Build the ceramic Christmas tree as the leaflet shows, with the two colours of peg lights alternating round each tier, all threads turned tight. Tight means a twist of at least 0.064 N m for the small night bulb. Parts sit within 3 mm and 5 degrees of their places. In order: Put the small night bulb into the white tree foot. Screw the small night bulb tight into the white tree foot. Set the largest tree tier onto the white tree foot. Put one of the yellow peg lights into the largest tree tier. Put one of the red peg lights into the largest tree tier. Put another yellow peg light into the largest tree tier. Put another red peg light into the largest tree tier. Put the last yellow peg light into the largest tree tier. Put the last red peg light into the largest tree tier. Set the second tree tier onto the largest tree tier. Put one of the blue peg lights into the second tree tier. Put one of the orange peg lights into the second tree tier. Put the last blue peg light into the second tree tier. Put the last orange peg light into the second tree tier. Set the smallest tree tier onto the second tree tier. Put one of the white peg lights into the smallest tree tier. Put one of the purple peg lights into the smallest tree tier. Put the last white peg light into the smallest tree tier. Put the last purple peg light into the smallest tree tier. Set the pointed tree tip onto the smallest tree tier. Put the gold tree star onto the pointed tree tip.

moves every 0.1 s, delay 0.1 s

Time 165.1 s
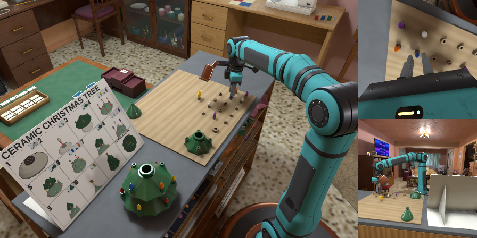C542 R563695504500600500495500400022

R501510499
hold
hold
R500499499
R500499499500500499487
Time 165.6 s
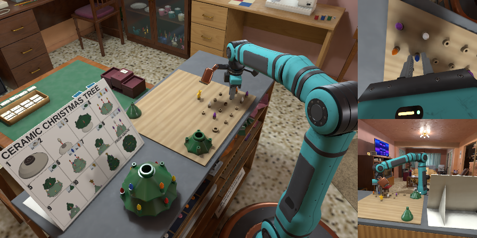C542 R563698504500600500495500400022

hold
hold
R501498499500500500497
R501499499500500501497
R500499499500500501497
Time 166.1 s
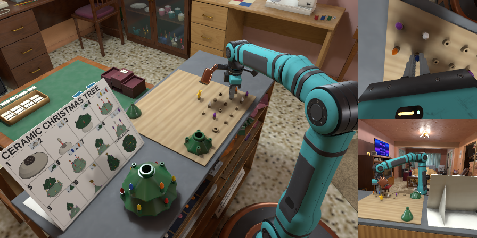C542 R563698504500600500495500400011

R500499499501500500497
R500498499501500500497
R501498499500500500497
R501499499500500500497
R501499499500500500497
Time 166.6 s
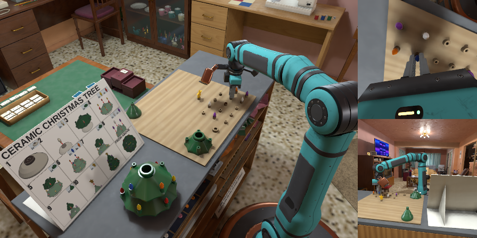C542 R563698504500600500495500400011

R500499498500500500497
R500497498500500500497
R500492499500500500497
R500483498500500500497
R497469494500499500497
R493458487500498500497
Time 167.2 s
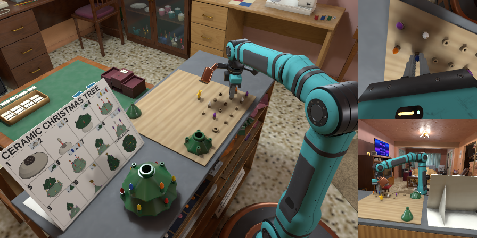C542 R563695504500600500495500400011

R485457474500497500497
R477465461500497500500
R471476451500496500497
R467483446500495500497
R466488444500495500497
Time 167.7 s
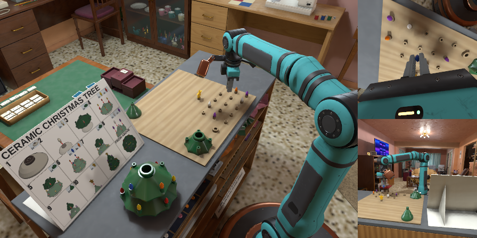C542 R554680491501600500500500400011

R466489444500495501497
R466489444500495501497
R466489443499495501497
R466490443499494500497
R466490443499494501497
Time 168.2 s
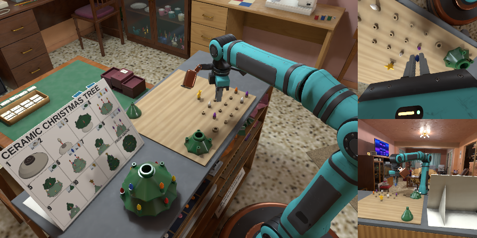C542 R538675467501600501508501400011

R466490444499495501497
R465489444499495501497
R465490444499495501497
R465490444500495501497
R466490444499495501497
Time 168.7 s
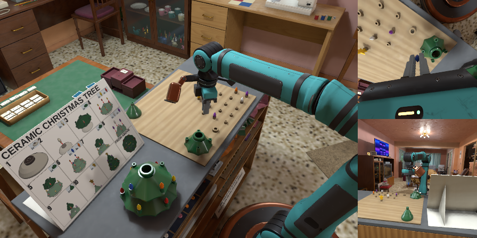C542 R522671443501600501516500401011

R466489444499495500497
R466489444499494500497
R465490444499494501497
R465490443499494501500
R465490443499495501497
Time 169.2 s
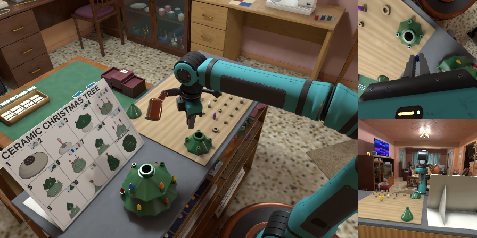C542 R508667422501600501523501403011

R465490444499495501497
R466490445499495501497
R468491448499495501497
R471495452499496500497
R477505463499497500497
